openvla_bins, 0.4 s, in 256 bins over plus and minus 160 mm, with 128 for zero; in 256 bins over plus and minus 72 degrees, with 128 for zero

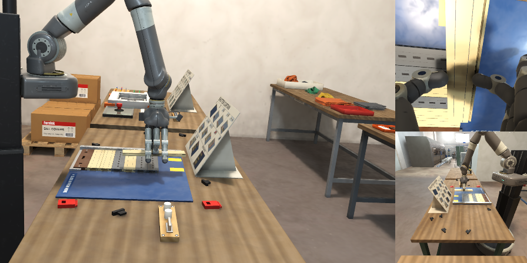R -167 78 1606, -7 98 20, 18 20 -96, 36, tips 0 -32 158, 30 102 174, 0 27 160, -30 105 172. Base. Camera 541, 9 -97 -23

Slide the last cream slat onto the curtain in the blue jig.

154 153 69 121 204 146 35 128 128 128 128 128 128 128 128 128 128 128 128 128 128 128
